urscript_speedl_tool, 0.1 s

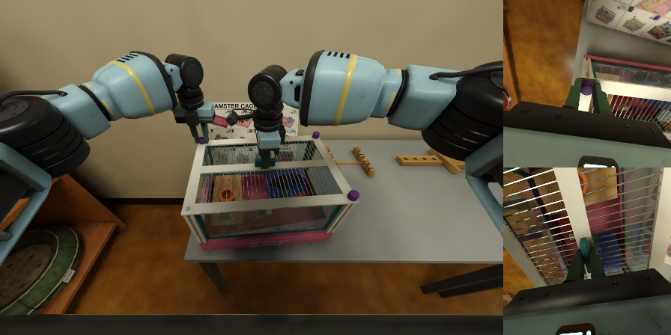R 37 334 355, 1 100 0, -8 0 100, 12. L -169 336 471, 0 100 0, 100 0 0, 22. Base. Head 0 45. Camera 1355, 0 71 71, 100 0 0

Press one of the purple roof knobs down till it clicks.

speedl(in_tool([0.000, 0.000, 0.000, 0.00, 0.00, 0.00]), a=5) # right
rq_move(182) # right
speedl(in_tool([0.003, 0.000, 0.000, 0.00, 0.00, 0.00]), a=5) # left
rq_move(168) # left
set_base([0.000, 0.000, 0.00])
set_head([0.00, 0.00])
